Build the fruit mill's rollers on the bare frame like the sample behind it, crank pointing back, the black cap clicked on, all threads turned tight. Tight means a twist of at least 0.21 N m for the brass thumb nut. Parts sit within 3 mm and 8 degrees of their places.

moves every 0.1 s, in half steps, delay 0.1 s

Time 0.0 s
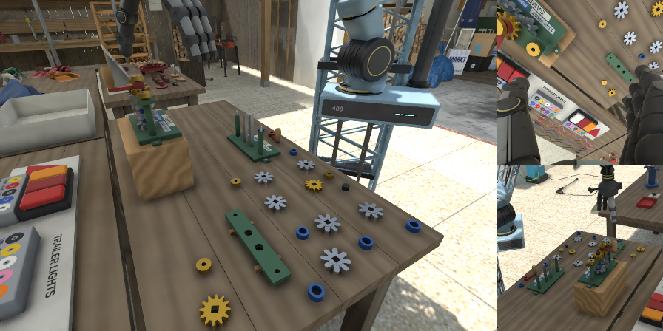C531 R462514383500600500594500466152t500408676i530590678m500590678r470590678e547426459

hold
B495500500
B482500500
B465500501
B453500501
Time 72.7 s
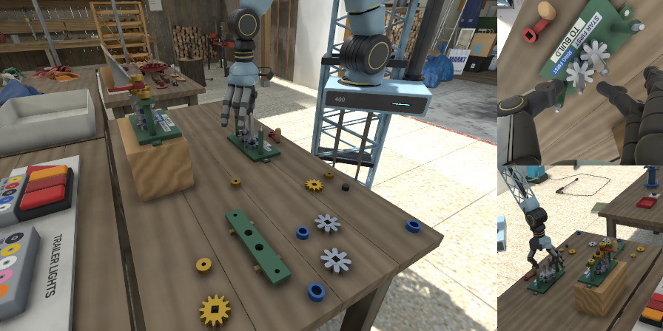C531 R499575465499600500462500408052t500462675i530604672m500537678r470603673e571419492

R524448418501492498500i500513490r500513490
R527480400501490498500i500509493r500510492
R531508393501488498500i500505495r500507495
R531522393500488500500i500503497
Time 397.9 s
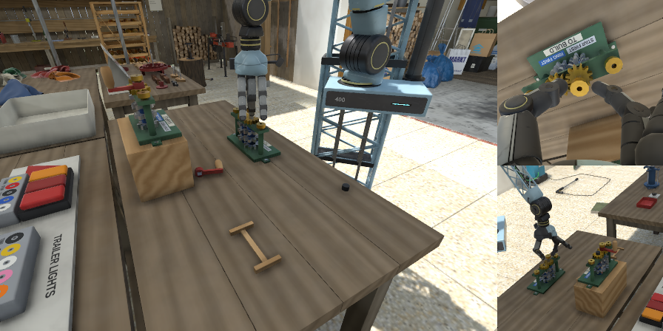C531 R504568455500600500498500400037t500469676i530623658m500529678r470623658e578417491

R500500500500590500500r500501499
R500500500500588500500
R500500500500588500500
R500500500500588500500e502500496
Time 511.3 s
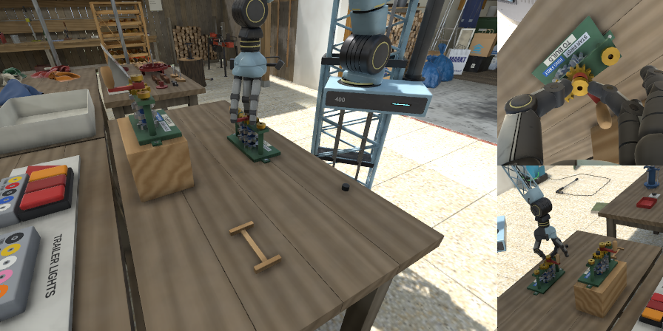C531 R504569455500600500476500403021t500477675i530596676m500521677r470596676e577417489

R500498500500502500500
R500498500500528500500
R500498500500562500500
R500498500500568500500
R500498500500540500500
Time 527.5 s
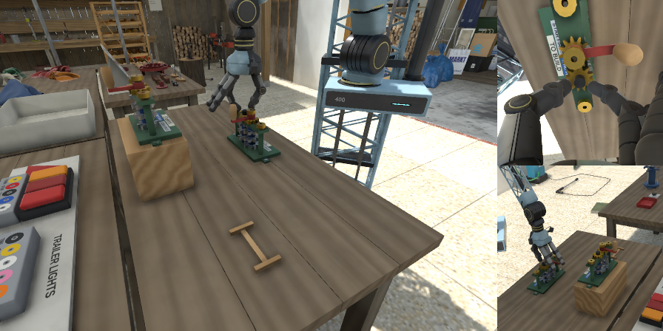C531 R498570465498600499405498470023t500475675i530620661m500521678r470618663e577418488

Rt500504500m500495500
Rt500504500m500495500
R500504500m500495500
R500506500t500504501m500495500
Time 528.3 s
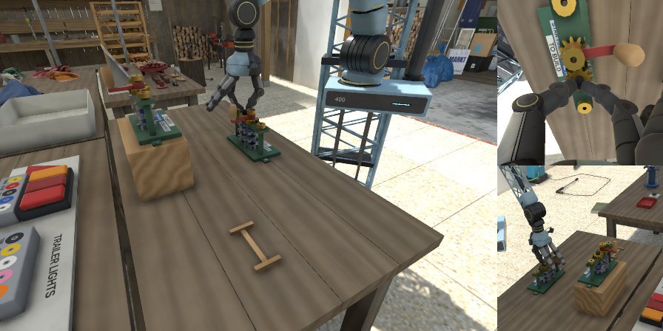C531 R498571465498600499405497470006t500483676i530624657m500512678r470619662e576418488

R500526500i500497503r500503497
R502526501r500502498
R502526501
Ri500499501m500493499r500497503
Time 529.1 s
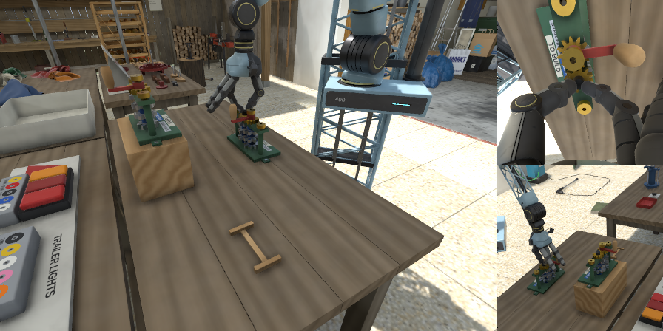C531 R498571465498600499405498470005t500483675i530621660m500512677r470618663e576418488

R502492501
Rm500493497
Rt500502499i500499501m500492497r500502498
Rt500502499m500491496
Rt500502499r500503497
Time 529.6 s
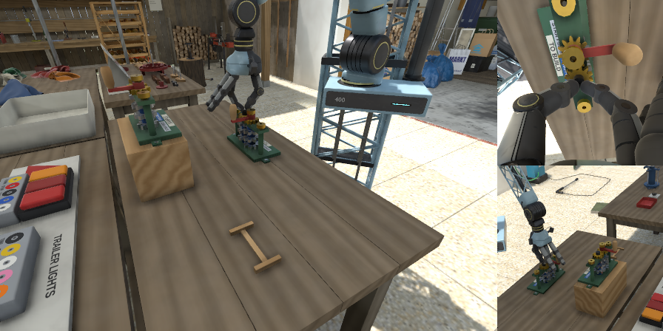C531 R497570465498600499405498470000t500487674i530621661m500510678r470617664e577418488

Rt500498500i500500499m500496497r500505496
Rt500492502i500503497m500506500r500509493
Rt500487502i500505496m500512500
Ri500503497m500513501
R500502500i500505496
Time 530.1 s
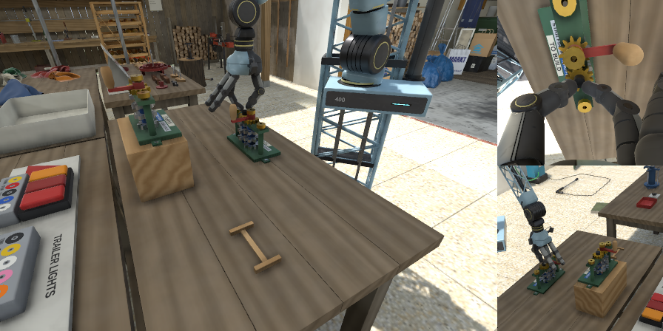C531 R498570465498600499405498470010t500481675i530619662m500515677r470622659e577418488

R500504500i500503497
R500508500i500503497
R500512500
R500512500
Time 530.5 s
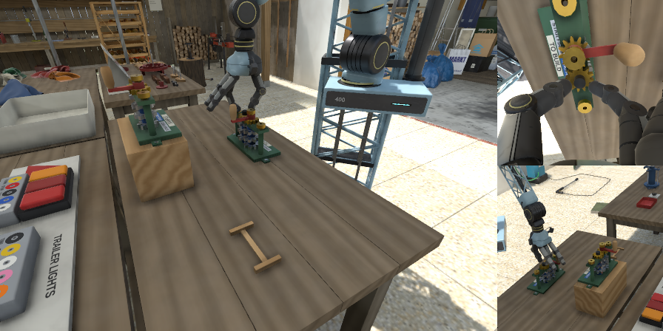C531 R498571465498600499405498470026t500475676i530624658m500524678r470623658e576418488

R500512500
R500508500
hold
hold
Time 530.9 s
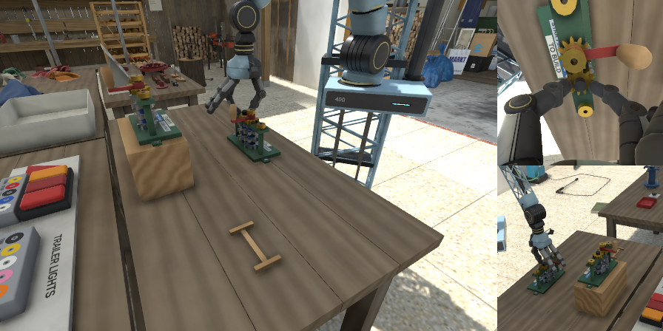C531 R498573465498600499405498470026t500475676i530624657m500524678r470623658e575419487

R500500500
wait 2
Rt500503500m500497500
Rt500505500m500495500
hold
Rt500499500m500495500
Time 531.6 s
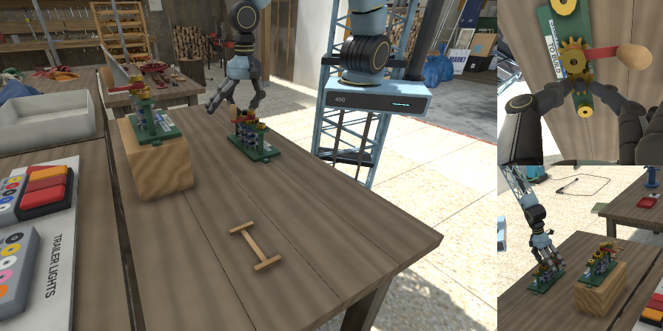C531 R498573465498600499405498470022t500476676i530625657m500522678r470623658e575419487

Rt500499500m500495500
Rt500503499i500500501m500498499
Rt500506498i500496503m500494497r500499501
Rt500509497i500493506m500490495r500495504
Rt500509497i500493506m500489496r500491507
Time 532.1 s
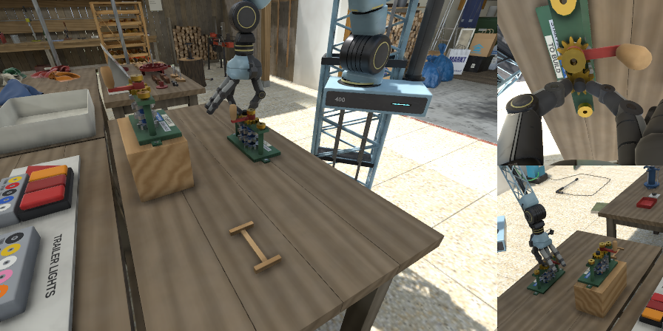C531 R498573465498600499405498470019t500476676i530624658m500518678r470623659e575419487

Ri500492506r500492507
Ri500492506r500492506
Ri500492505r500492505
Ri500492505r500492505
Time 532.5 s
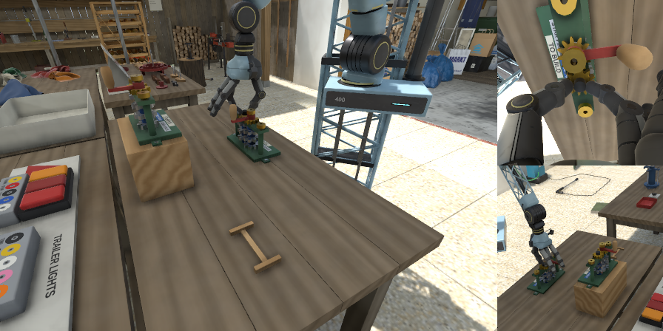C531 R498573465498600499405498470018t500477676i530614665m500518677r470613666e574419487

Ri500492505r500492505
Ri500492505r500492505
Ri500492505
Ri500491504
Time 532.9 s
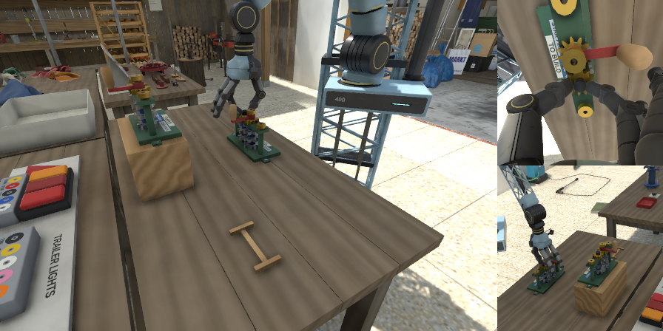C531 R498573465498600499405498470018t500477676i530604671m500518677r470603673e574419487

Ri500493503
Ri500495502
hold
hold
hold
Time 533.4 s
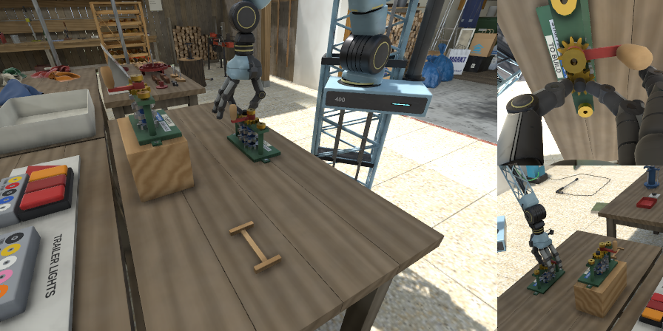C531 R498573465498600499405498470018t500477676i530595676m500518677r470600675e574419487

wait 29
R500496500
hold
R500496500
hold
hold
hold
hold
hold
hold
R500498500t500505498i500504499m500494497r500503498
Rt500492500i500514493m500508500r500512492
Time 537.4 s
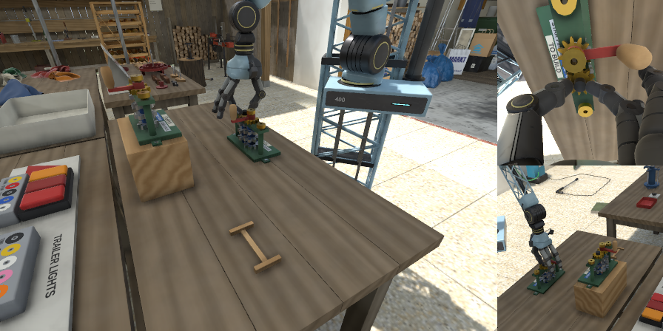C531 R498573465498600499405498470018t500477676i530595676m500518678r470600675e575419487

Rt500479500i500526484m500523500r500519487
R500496500t500476500i500522485m500526501
R500486500501500498500i500514490r500514489
R500474500502500496500i500506495
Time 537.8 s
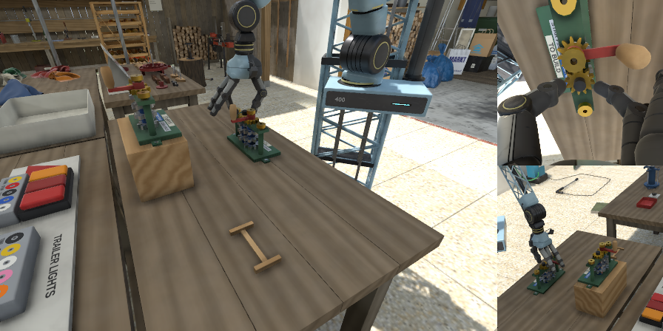C531 R498573465498600499405498470051t500462676i530618663m500536678r470616664e575418487

R500460500
R502450501i500503497
R500432500
R500416500i500502498
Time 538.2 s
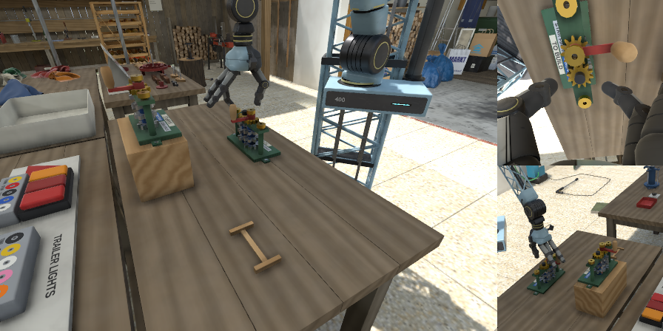C531 R498565465499600500405499470069t500453676i530623658m500545678r470624657e579417490

R500406500501500498500i500503497
R500404500
R501410498
R500420500i500504496
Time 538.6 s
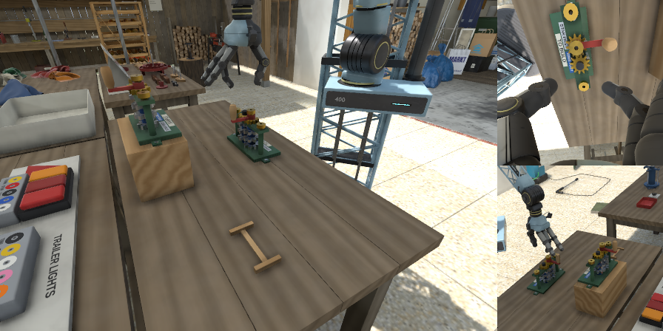C531 R498547465500600500405499470069t500452676i530622659m500545678r470624657e590414497

R500440500
R500462500
R499482497
hold
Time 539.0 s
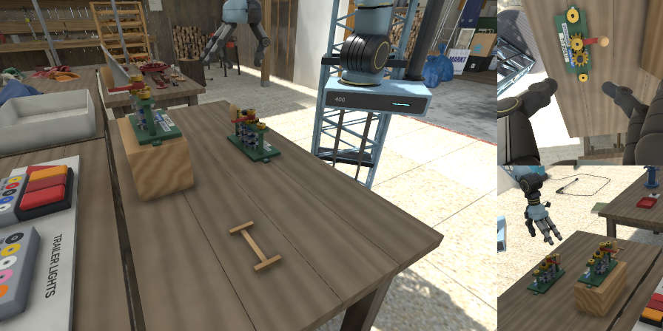C531 R498533465500600500405500470069t500452676i530622659m500545678r470624657e595413501

R500500500
hold
hold
hold
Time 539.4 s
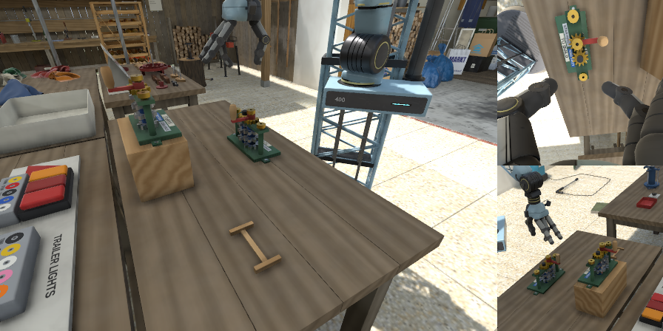C531 R498533465500600500405500470069t500452676i530622659m500545678r470624657e595413502

hold
hold
hold
hold
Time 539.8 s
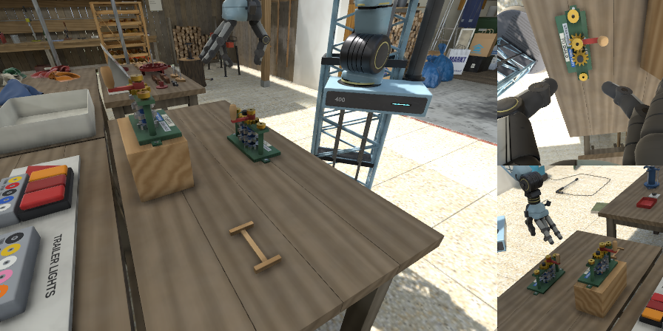C531 R498533465500600500405500470069t500452676i530622659m500545678r470624657e595413502

hold
hold
hold
hold
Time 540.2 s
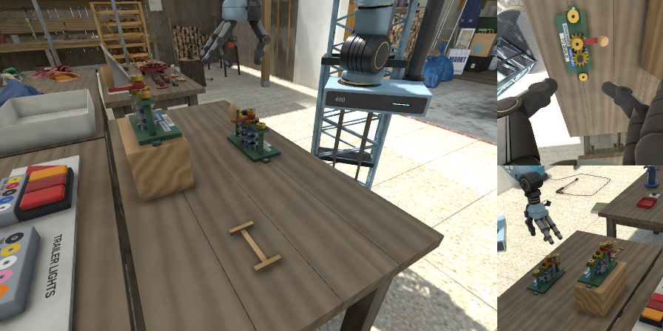C531 R498533465500600500405500470069t500452676i530622659m500545678r470624657e595413501

done
